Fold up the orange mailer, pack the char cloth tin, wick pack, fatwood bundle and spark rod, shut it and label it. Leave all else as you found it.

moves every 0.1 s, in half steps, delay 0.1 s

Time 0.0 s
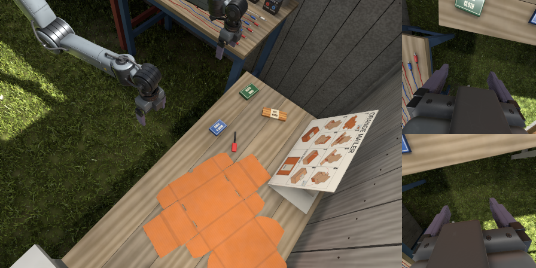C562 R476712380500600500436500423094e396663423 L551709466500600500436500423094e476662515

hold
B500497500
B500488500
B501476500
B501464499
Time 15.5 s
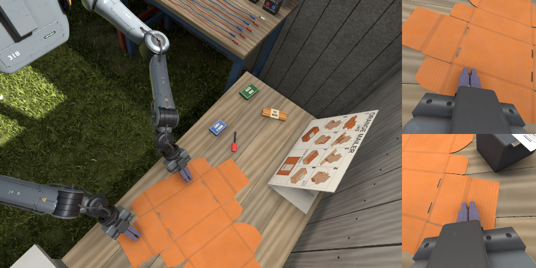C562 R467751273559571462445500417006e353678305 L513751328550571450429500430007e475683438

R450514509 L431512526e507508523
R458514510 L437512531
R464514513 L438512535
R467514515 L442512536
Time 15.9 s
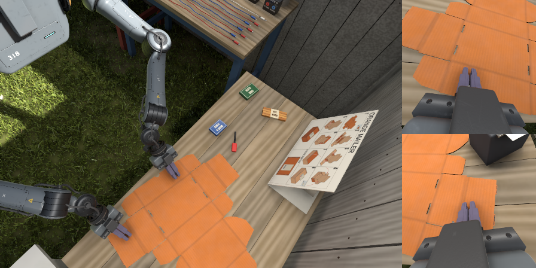C562 R459751274559571461445500417006e345678302 L500751332550571450429500430007e477685444

R469514518 L444512536
R471514518e484494496 L448512535e503510521
R473514516 L453512531e502506516
R480514511 L468512522
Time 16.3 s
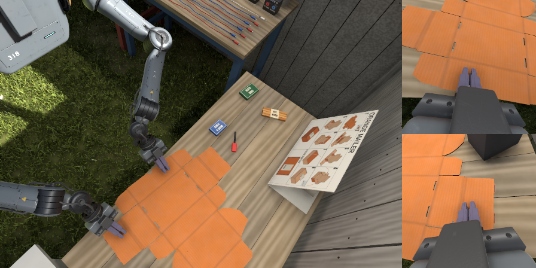C562 R454751276559571461445500417006e340677301 L490751338549571450429500430007e477687449

hold
hold
hold
R505498505503500507500 L523498497
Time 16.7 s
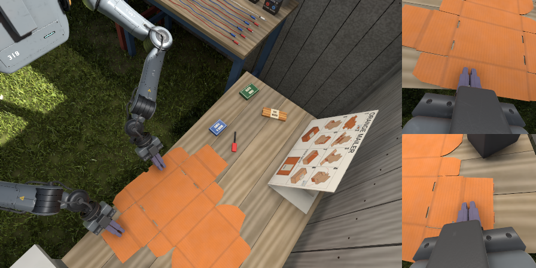C562 R453751277559571461445500417006e339677301 L487751340549571450429500430007e477688450

R526486502506500511500 L559484487
R561484495508500511500 L597482472
R585490486508500513500 L617488463e505470468
R587498489510500516500 L619496461e498470457
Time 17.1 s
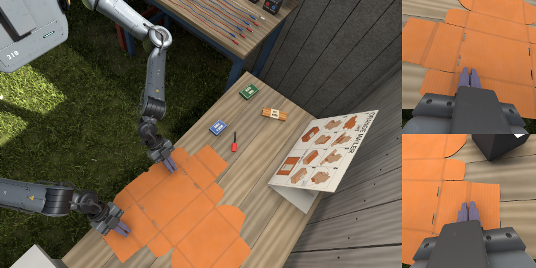C562 R462749276553577465445500417007e348676302 L502749336549572451429500430007e478685448

R578502493510500516500 L613498464e489472452
R555504494506500511500 L600500468
R537508493505502507500 L591500471
R519512495503502507500 L568506478
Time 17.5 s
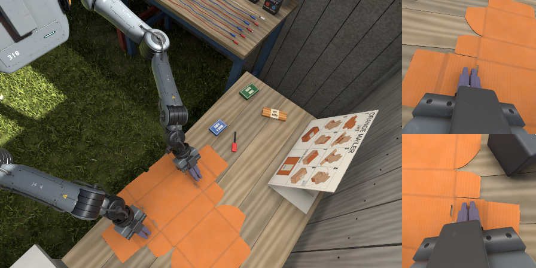C562 R477750275545584470445500416007e374673313 L526749328549572451429500430007e476679436

R508516499 L532518489
R500518500 L506522499
hold
R496510501500500500500 L498510502
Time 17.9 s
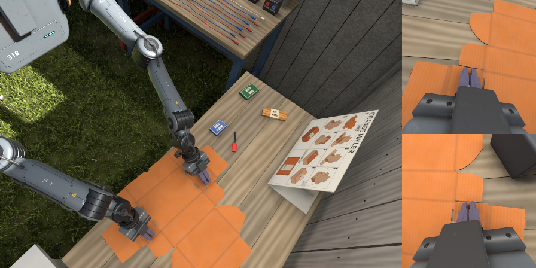C562 R480752274544585471445500417007e381672319 L533751326549572450429500430007e470678427

hold
hold
R489512508 L486510512
R480512515 L474512522
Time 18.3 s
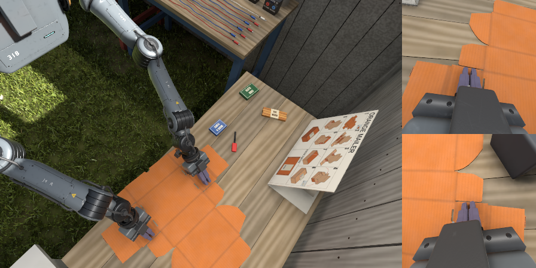C562 R480752274544585471445500417007e381672319 L533751326549572450429500430007e470678427

R470512522 L463512533
R468514527 L458512538
R466514527 L458512540e523506548
R465514529 L456512540e521504550
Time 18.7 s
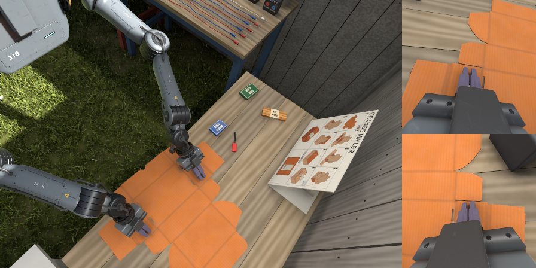C562 R476752278545584470445500417007e374674314 L527751331549571450429500430007e475681438

R465514531 L455512542e517506547
R463514531 L455512542
R465514531e472502486 L458512540
R465514529 L460512538
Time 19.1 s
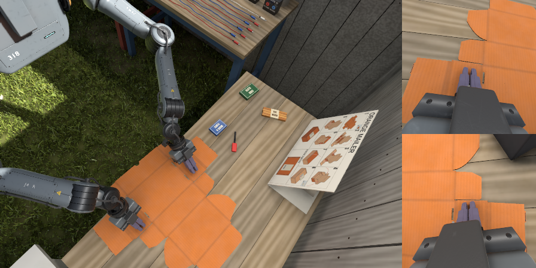C562 R470751283545584470444500417007e366676310 L519751338549571450429500430007e480682448

R467514529 L462512537
R470514526 L465512533
R477514519 L474512522
hold
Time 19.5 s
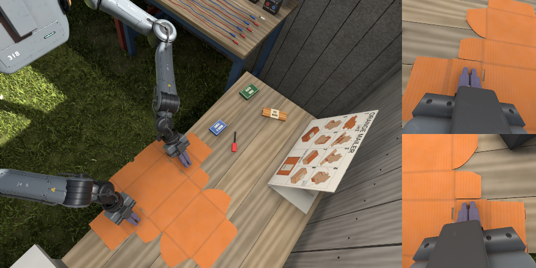C562 R466751287545584470444500417007e361676307 L513751344549571450429500430007e481683455

hold
hold
R486512510 L486512512
R482512513 L481512517
R480514515 L477512521
